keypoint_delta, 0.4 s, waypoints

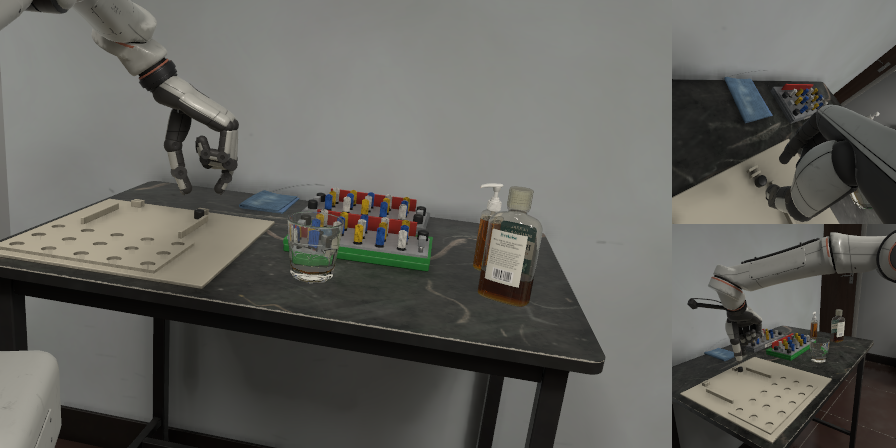R -219 255 1093, 2 100 -4, 93 0 36, 21, tips 22 36 177, 22 96 178, 9 61 105, -14 57 94, -30 55 84. Base. Camera 1078, 2 27 96, 100 -9 0

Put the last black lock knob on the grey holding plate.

R495525505493499506496500496t500499501i500500500m500500500r500500500l500501500
